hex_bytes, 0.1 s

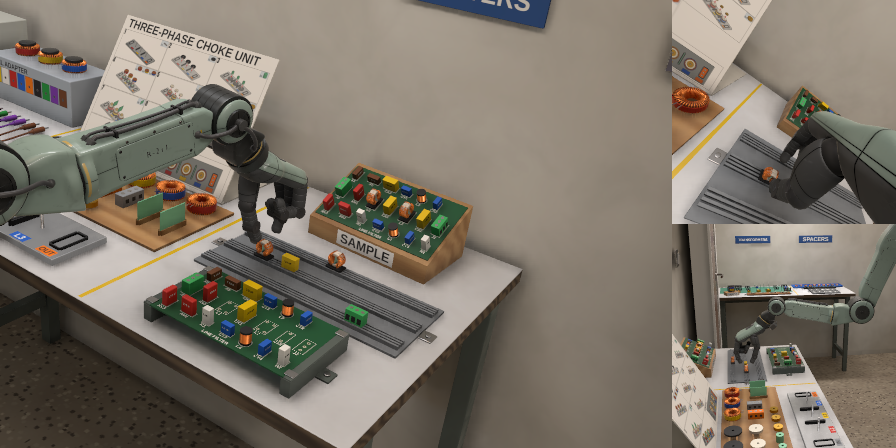R -49 561 1080, 3 100 2, 65 -3 76, 16, tips 20 32 148, 21 81 150, 8 52 89, -13 48 79. Base. Camera 628, 5 45 89, 99 -12 0

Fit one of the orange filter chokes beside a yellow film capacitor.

8058098157F68057F2DC1800800800800800800800800800800800800800800800
